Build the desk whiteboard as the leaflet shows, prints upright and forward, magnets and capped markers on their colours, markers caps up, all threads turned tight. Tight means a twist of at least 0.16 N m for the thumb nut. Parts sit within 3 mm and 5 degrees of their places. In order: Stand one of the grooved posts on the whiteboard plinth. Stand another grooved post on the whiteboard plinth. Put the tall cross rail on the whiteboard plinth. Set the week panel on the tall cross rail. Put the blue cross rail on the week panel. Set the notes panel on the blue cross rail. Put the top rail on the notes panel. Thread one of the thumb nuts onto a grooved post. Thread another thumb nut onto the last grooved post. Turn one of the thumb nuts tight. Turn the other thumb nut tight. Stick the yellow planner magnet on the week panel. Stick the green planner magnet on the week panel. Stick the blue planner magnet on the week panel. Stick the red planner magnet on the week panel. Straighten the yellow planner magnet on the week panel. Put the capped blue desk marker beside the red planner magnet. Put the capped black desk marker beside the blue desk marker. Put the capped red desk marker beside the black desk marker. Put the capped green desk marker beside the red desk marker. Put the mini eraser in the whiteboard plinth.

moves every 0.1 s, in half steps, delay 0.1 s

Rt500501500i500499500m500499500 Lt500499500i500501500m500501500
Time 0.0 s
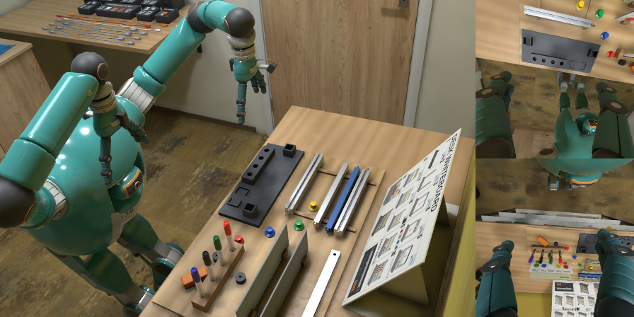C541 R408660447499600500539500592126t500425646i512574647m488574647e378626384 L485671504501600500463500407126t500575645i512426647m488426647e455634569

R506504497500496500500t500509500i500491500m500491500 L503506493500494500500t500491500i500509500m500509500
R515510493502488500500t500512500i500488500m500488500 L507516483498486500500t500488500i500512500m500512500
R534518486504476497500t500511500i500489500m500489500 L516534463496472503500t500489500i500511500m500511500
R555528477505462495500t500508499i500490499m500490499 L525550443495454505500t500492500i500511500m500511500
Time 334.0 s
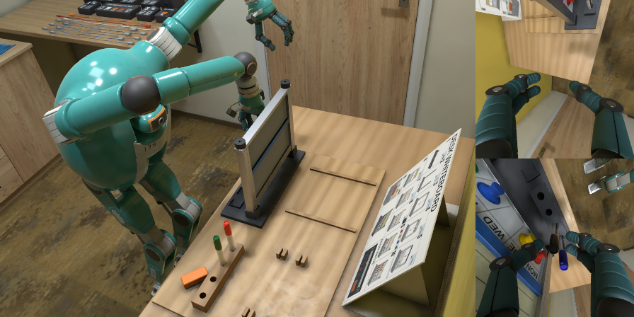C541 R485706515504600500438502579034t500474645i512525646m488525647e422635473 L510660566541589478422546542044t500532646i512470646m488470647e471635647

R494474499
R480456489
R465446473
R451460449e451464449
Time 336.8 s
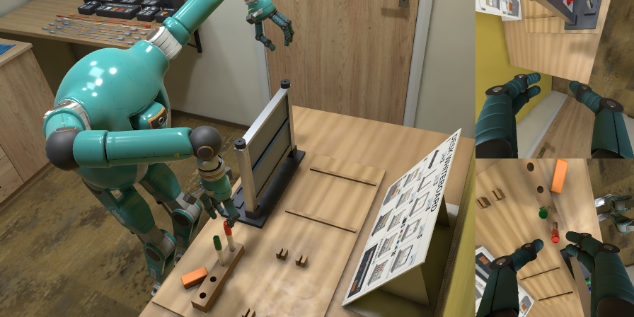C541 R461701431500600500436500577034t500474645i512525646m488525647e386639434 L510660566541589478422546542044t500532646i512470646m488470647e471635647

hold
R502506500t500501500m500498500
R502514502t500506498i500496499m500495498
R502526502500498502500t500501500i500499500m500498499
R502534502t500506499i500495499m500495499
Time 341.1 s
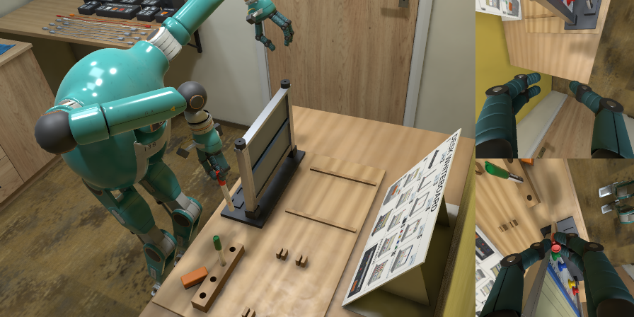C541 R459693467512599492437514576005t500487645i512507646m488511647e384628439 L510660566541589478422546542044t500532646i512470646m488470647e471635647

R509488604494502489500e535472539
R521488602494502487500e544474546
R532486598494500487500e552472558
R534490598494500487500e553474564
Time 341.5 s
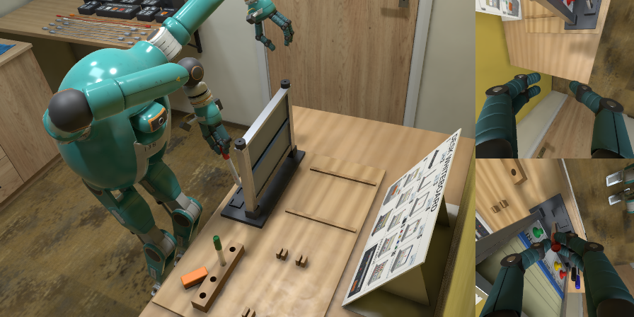C541 R463690489521597486439524576005t500487645i512507646m488511647e394622449 L510659566541589478422546542044t500532646i512470646m488470647e471635647

R530498598494502487500e554480568
R525502603496500487500e550482573
R518512596496500488500e546488572
R516532560e536502547
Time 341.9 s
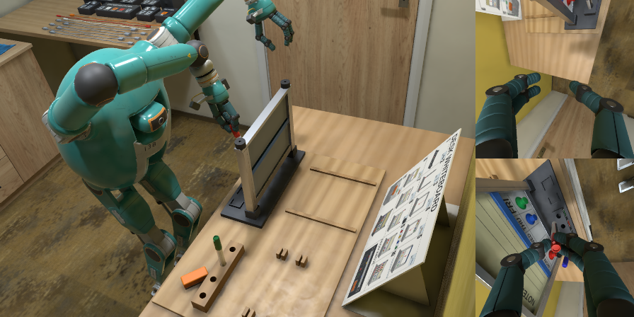C541 R469691510530593481443534575005t500487645i512507646m488511647e406618465 L510660566541589479422546542044t500532646i512470646m488470647e471635647

R516546522
R510540500
R506524497
R502510500
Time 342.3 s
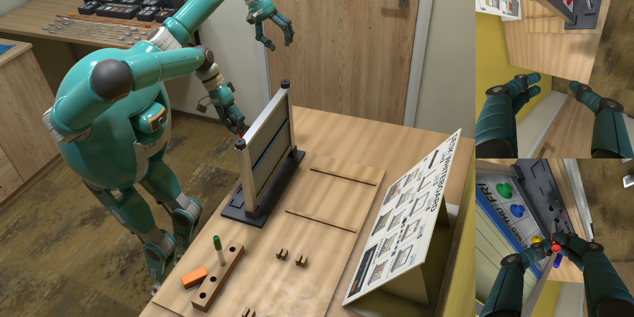C541 R472699513531593481443534575005t500487645i512507646m488511647e410621468 L511660566541589478422546542044t500532646i512470646m488470647e471635647

hold
hold
hold
hold
R498500498
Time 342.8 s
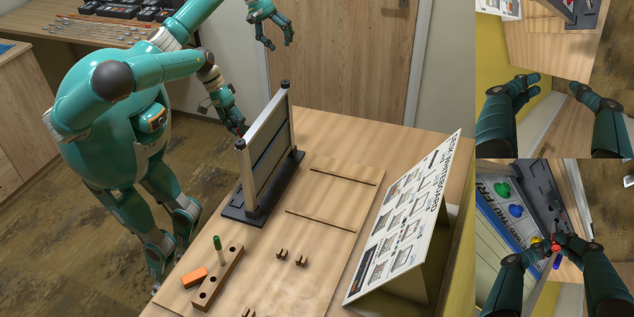C541 R472699513531593481443534575005t500487645i512507646m488511647e410621468 L510660566541589478422546542044t500532646i512470646m488470647e471635647

R497502496502500500500
R497504494504500499500
R497506494504498499500
R497508496
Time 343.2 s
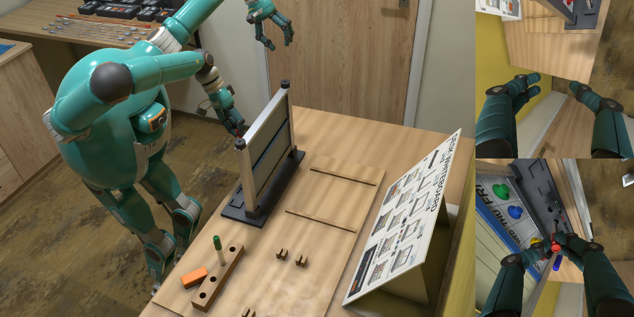C541 R471700512531594483443532575005t500487645i512507646m488511647e410622466 L510660566541589478422546542044t500532646i512470646m488470647e471635647

R498510498
R498508500
R498508500500500502500
R498508500503500504500
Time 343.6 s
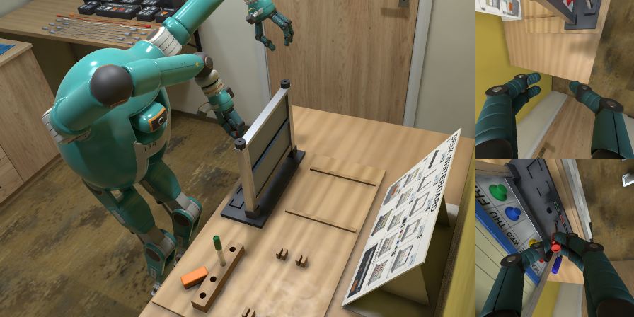C541 R471702512531594484442532575005t500487645i512507646m488511647e410622465 L510660566541589478422546542044t500532646i512470646m488470647e471635647

R500506500503500506500
R502504500
R502502500500500502500
R500500500
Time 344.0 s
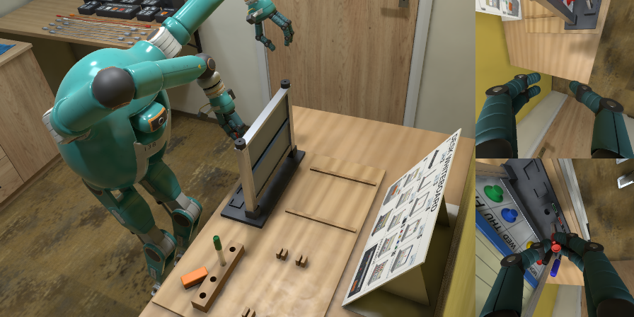C541 R471703512528595485441529576005t500487645i512507646m488511647e411624465 L510660566541589478422546542044t500532646i512470646m488470647e471635647

Rt500509496m500489495
hold
R506498497503500504500
R513498494506502509500
R522500488509502517500
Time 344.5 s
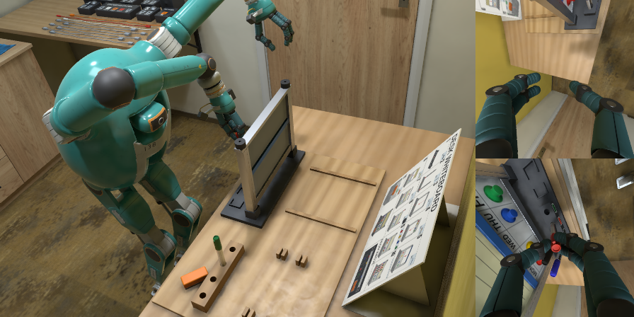C541 R471703512526596486441527576005t500487645i512507646m488511646e411625464 L510660566541589478422546542044t500532646i512470646m488470647e471635647

R530502483512500524500
R531508481514500526500t500510496
R530516483514500524500t500512495i500493497m500488495e525538504
R524520486511500518500t500513494i500492496m500487494e522528509
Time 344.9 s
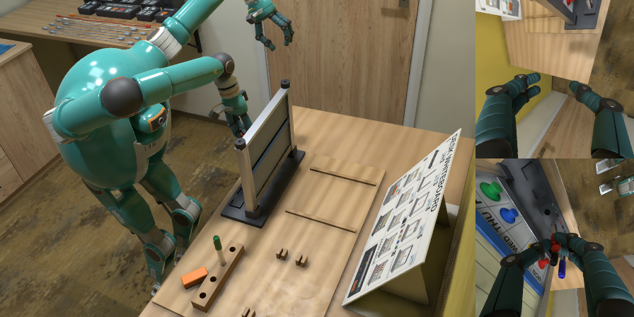C541 R477703509509599496438509578005t500487645i512507646m488510646e416633464 L510660566541589478422546542044t500532646i512470646m488470647e471635647

R515520492506500511500t500514494e515522506
R508512497503500506500t500512495i500494497m500488495e511516504
R502506498t500509497i500496499m500490496
Rt500510496i500496498
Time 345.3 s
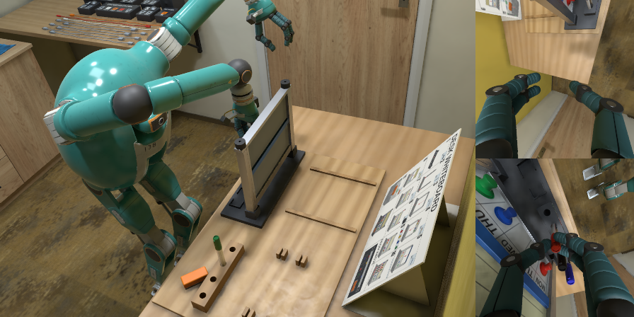C541 R480706507501600501438500578004t500487645i512506646m488510646e418636465 L510660566541589478422546542044t500532646i512470646m488470647e471635647

Rt500512495i500494498m500488495
Rt500513494i500493497m500487494
Rt500507498i500496499m500493498
Rt500499500i500501500m500500501
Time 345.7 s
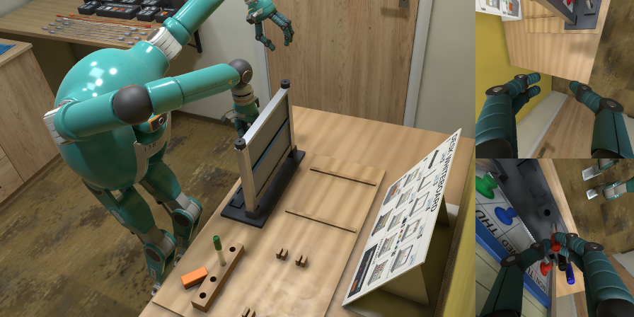C541 R480706507501600501438500578006t500486646i512507646m488511647e418636465 L510660566541589478422546542044t500532646i512470646m488470647e471635647

Rt500498500i500502500m500502500
Rt500497500i500503500m500503500
Rt500497500i500504500m500504499
Rt500492500i500512501m500508500
Rt500489500i500516501m500512500
Rt500492500m500510500
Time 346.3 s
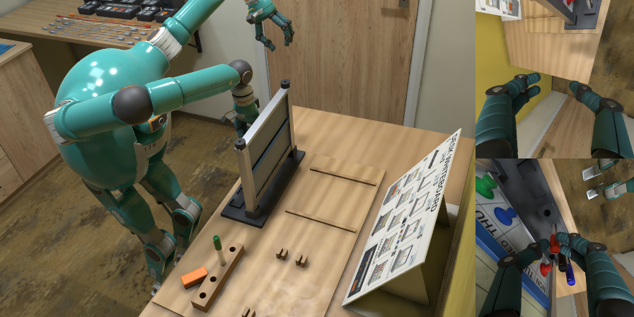C541 R480707507501600501438500578019t500480646i512514646m488517646e418637465 L510660566541589478422546542044t500532646i512470646m488470647e471635647

Ri500508500m500506500
hold
hold
hold
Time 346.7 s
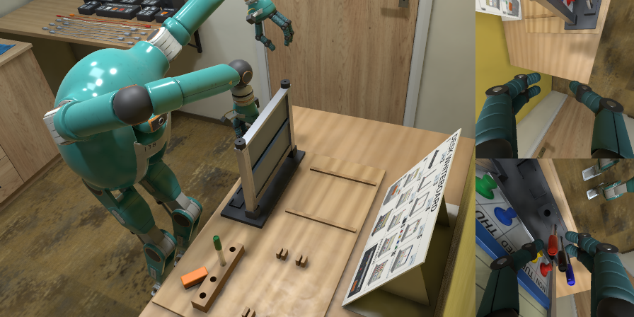C541 R480707507501600501438500578034t500474646i512525647m488525646e418637465 L510660566541589478422546542044t500532646i512470646m488470647e471635647

hold
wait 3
R500492500
R498480500
R487464496
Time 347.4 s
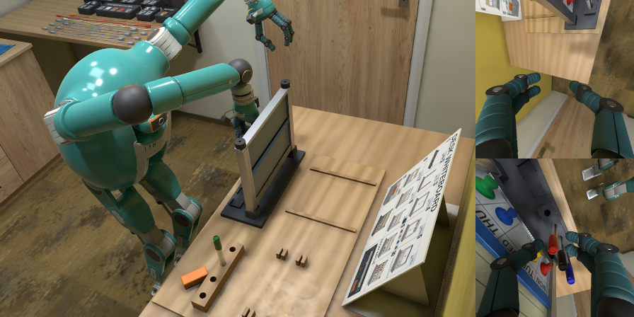C541 R480705507501600500438500578034t500474646i512525647m488525646e418636465 L510660566541589478422546542044t500532646i512470646m488470647e471635647

R473450482
R461454458
R451474433e444476444
R444492420
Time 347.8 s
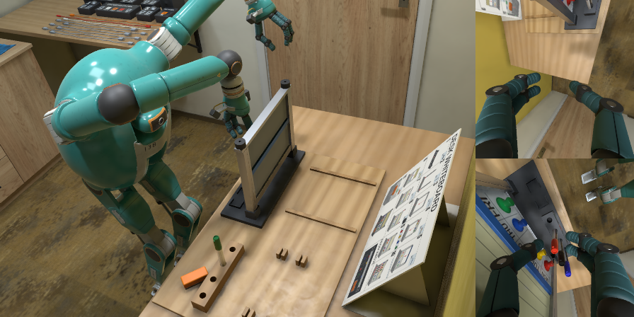C541 R472696498502600500438501578034t500474646i512525647m488525646e409630456 L510660566541589478422546542044t500532646i512470646m488470647e471635647

R442496416498498502500
R443500414e434502440
R451492411e431500446
R457490408e434502454
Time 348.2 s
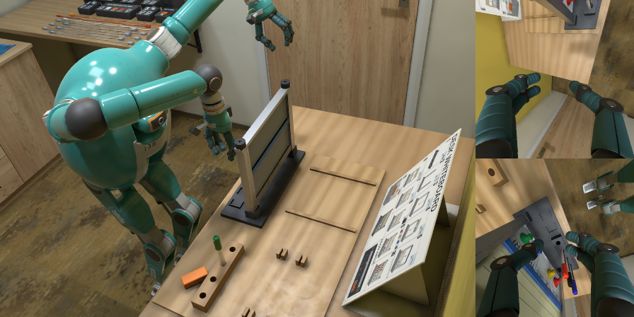C541 R459695479501600500437501578034t500474646i512525647m488525646e394630442 L511660566541589478422546542044t500532646i512470646m488470647e471635647

R465490406
R474492403498498502500
R488490399
R498490399498498502500e475510484
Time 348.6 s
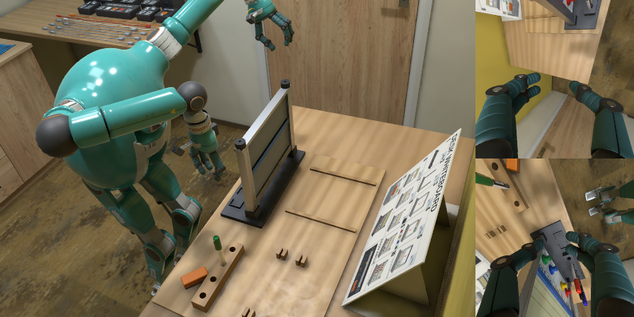C541 R453693458501600500436500577034t500474646i512525647m488525646e382633435 L510660566541589478422546542044t500532646i512470646m488470647e471635647

R500488399e480506489
R502486402
R502486400498500502500
R504492402
